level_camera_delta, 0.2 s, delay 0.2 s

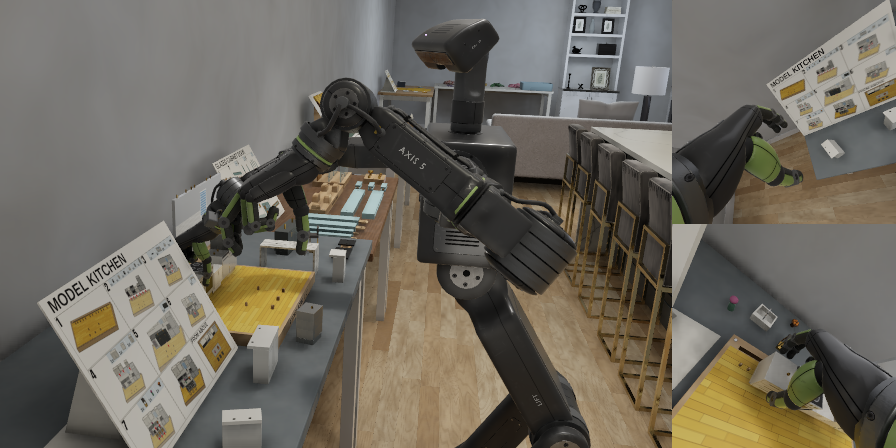R -309 528 1351, -1 100 0, -99 -1 17, 64, tips 15 7 125, 24 86 125, 6 86 126, -10 40 65, -21 39 59. L -83 281 856, 1 100 0, 100 -1 2, 73, tips 15 -3 125, 24 -91 126, 7 -91 125, -10 -40 66, -21 -39 60. Base. Camera 598, 1 28 96, 100 -4 0

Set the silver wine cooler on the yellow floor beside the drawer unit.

R509470497500495500501t500499500i500500500m500500500r500500500l501500501 L500500500500500500499t500500500i500500500m499499500r500500500l500500500
